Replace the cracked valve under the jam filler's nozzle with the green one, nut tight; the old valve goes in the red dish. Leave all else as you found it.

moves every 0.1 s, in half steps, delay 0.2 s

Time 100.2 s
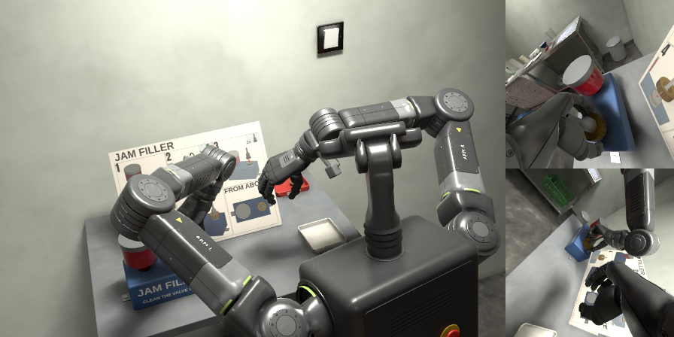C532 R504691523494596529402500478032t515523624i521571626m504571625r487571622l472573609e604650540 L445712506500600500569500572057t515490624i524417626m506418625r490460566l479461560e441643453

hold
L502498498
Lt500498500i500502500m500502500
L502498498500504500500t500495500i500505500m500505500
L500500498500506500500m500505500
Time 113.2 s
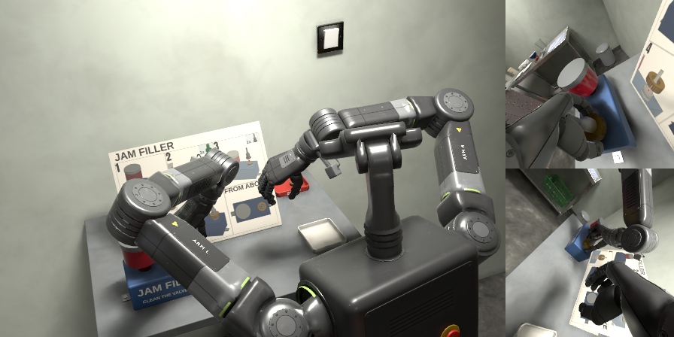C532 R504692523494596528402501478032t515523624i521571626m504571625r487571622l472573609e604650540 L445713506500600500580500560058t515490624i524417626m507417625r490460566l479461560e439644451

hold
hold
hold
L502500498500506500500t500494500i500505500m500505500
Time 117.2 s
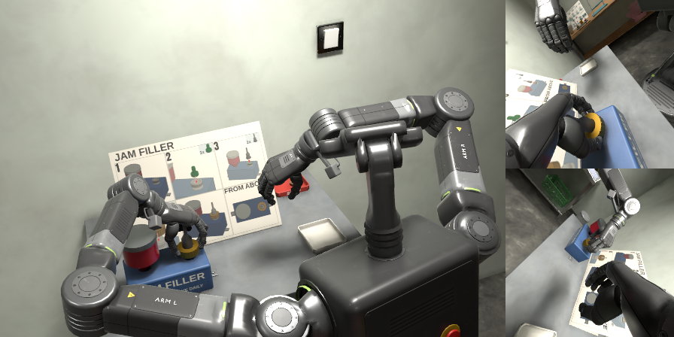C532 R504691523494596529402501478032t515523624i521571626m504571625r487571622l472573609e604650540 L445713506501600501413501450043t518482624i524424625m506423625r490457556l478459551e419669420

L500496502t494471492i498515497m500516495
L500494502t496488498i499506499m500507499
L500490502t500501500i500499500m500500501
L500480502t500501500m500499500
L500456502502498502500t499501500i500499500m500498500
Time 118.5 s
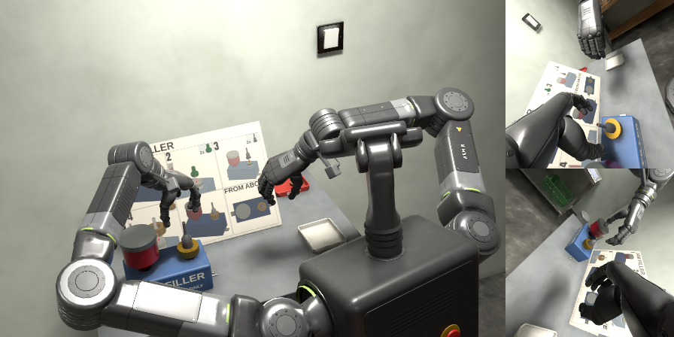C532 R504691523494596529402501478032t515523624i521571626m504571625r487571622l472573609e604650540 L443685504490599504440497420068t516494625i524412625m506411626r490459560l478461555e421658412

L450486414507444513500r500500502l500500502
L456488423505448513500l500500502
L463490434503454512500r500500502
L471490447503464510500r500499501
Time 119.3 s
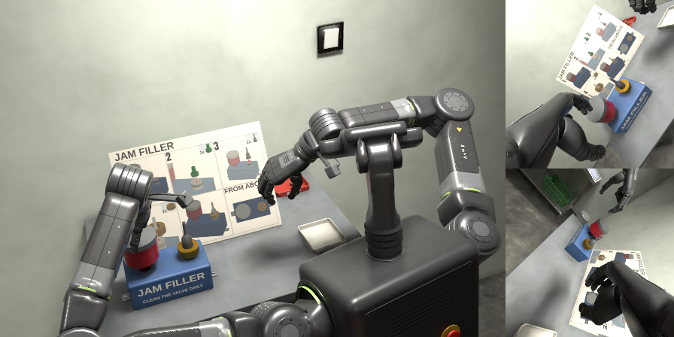C532 R504692523494596528402501478032t515523624i521571626m504571625r487571622l472573609e604650540 L425678476473596499506500400069t516495625i523412625m507412626r490460566l479461559e423668386

hold
hold
hold
hold
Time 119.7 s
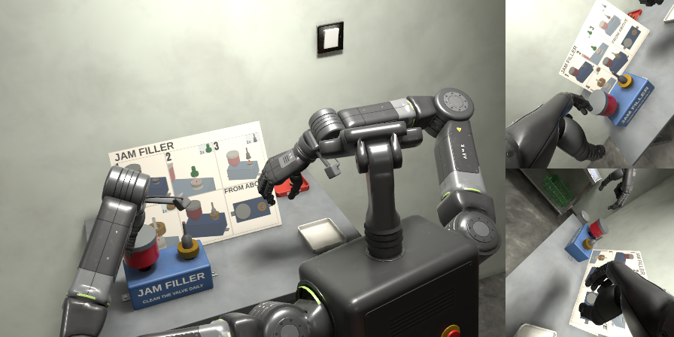C532 R504692523494596529402501478032t515523624i521571626m504571625r487571622l472573609e604650540 L424678473472596497509500400069t516495625i523412625m507412626r490460566l478461560e423669385

hold
L504496500
hold
hold
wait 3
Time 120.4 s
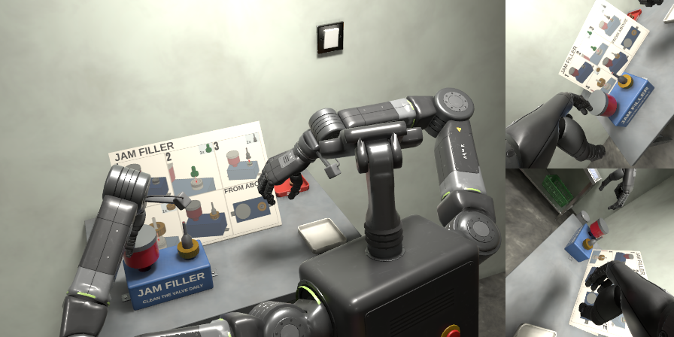C532 R504691523494596529402501478032t515523624i521571626m504571625r487571622l472573609e604650540 L424678473472596497509500400069t516495625i523412625m507412626r490460566l478461560e423669385

hold
hold
hold
hold
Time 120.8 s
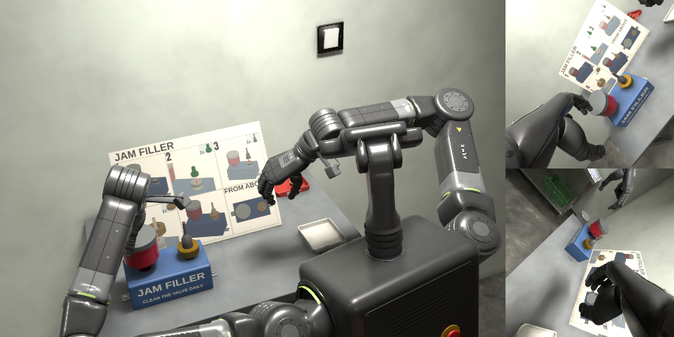C532 R504691523494596529402501478032t515523624i521571626m504571625r487571622l472573609e604650540 L424678473472596497509500400069t516495625i523412625m507412626r490460566l478461560e423669385

hold
hold
hold
hold
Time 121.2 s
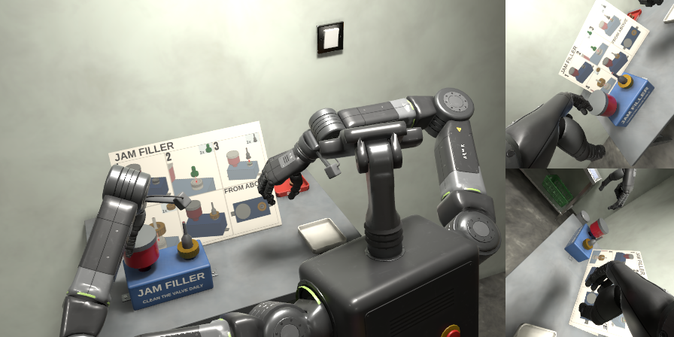C532 R504691523494596529402501478032t515523624i521571626m504571625r487571622l472573609e604650540 L424678473472596497509500400069t516495625i523412625m507412626r490460566l478461560e423669385

done
